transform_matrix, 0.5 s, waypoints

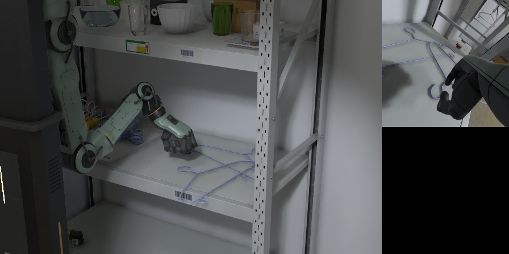R 503 -182 61, 9 1 -100, 11 -99 0, 9, tips 22 36 129, 24 75 131, 8 53 89, -14 48 80. Base. Camera -1274 -1101 901, 84 41 -35, 44 -90 -1
matrix: 0.990 0.107 0.088 0.503 0.106 -0.994 0.013 -0.182 0.089 -0.004 -0.996 0.061; gripper: 0.009; thumb: 0.022 0.036 0.129; index: 0.024 0.075 0.131; middle: 0.008 0.053 0.089; ring: -0.014 0.048 0.080
base: 0.000 0.000 0.000

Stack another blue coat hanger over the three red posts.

matrix: 0.994 0.111 0.021 0.440 0.111 -0.994 -0.006 -0.265 0.021 0.008 -1.000 0.044; gripper: 0.007; thumb: 0.022 0.037 0.128; index: 0.024 0.074 0.130; middle: 0.008 0.052 0.089
